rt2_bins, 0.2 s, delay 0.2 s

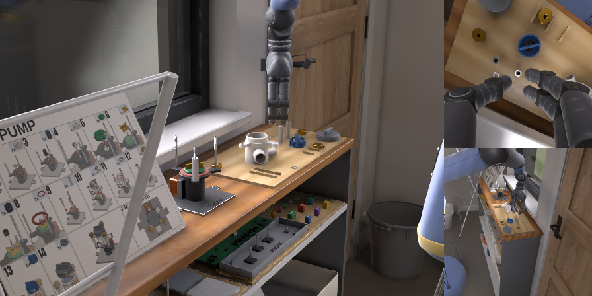R 688 -230 949, 0 -1 -100, -50 87 0, 18, tips 0 -21 176, 15 20 178, -15 20 178. Camera -175 1274 1427, 54 -78 -32, -82 -57 0

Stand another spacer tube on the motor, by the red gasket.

0 127 128 119 128 128 128 225 128 128 128 128 128 128 128 128 128
